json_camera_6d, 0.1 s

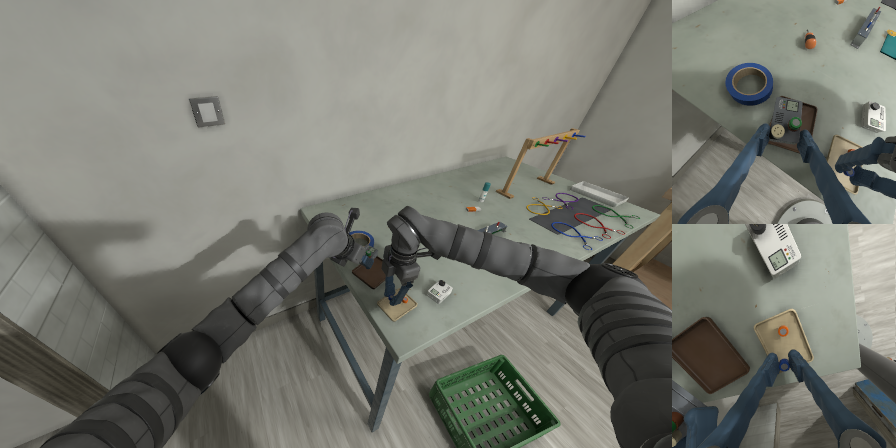R 163 207 713, 0 79 61, 34 57 -75, 15. L 76 108 766, 39 34 86, 78 37 -50, 43. Camera 641, 0 -80 -60
{"right": {"position": [0.163, 0.207, 0.713], "rotation": [0.939, -0.206, 0.275, 0.343, 0.571, -0.746], "gripper": 0.015}, "left": {"position": [0.076, 0.108, 0.766], "rotation": [0.487, -0.865, 0.120, 0.783, 0.371, -0.498], "gripper": 0.043}}

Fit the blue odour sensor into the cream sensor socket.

{"right": {"position": [0.157, 0.161, 0.702], "rotation": [0.976, -0.130, 0.175, 0.218, 0.593, -0.775], "gripper": 0.000}, "left": {"position": [0.076, 0.108, 0.766], "rotation": [0.485, -0.866, 0.119, 0.784, 0.371, -0.498], "gripper": 0.034}}
